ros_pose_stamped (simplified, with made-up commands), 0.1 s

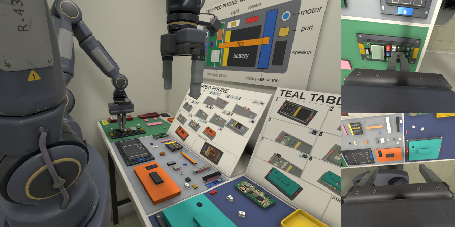R 339 -165 295, 0 0 -100, 0 -100 0, 110. L 312 307 42, 0 0 -100, -100 0 0, 8. Base. Camera 114 -512 348, 48 83 -28, 87 -50 3
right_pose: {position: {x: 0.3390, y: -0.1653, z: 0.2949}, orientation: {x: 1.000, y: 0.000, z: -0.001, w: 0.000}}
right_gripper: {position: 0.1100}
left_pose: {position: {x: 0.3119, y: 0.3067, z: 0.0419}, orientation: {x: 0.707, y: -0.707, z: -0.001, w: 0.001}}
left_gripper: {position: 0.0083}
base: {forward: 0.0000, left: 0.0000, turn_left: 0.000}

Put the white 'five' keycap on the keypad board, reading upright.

right_pose: {position: {x: 0.3388, y: -0.1653, z: 0.2950}, orientation: {x: 1.000, y: 0.000, z: 0.000, w: 0.000}}
left_pose: {position: {x: 0.3114, y: 0.3067, z: 0.0422}, orientation: {x: 0.707, y: -0.708, z: 0.003, w: 0.001}}
left_gripper: {position: 0.0233}
base: {forward: 0.0000, left: 0.0000, turn_left: -0.001}
